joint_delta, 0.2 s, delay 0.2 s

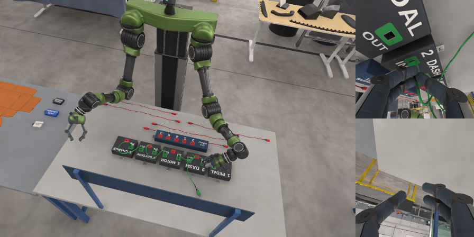R joints 13 20 108 -19 -61 -121, 709 -359 163, 68 11 -72, -43 86 -28, 27, tips 0 -23 146, 12 21 147, -12 21 146. L joints 33 41 63 60 -99 142, 622 398 86, -17 -56 -81, 87 -47 15, 0, tips 0 11 144, 12 -3 145, -12 -5 145. Torso joints 587. Base. Camera 1242 273 1203, -63 -8 -78, -22 97 8

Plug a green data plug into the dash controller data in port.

R499502499498498500501t500500500i500500500m500500500 L505488491492503481501t500494498i500500500m500502499 T499 B500500500
